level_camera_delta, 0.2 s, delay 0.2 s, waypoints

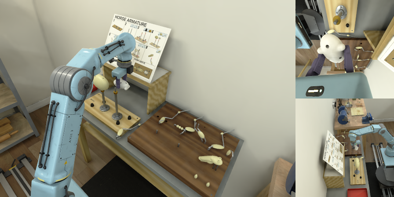R -94 468 738, -3 100 0, 43 2 90, 49. Base. Camera 714, 3 61 79, 100 -6 0

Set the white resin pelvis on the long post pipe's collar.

R478494517500519497491 B500499500
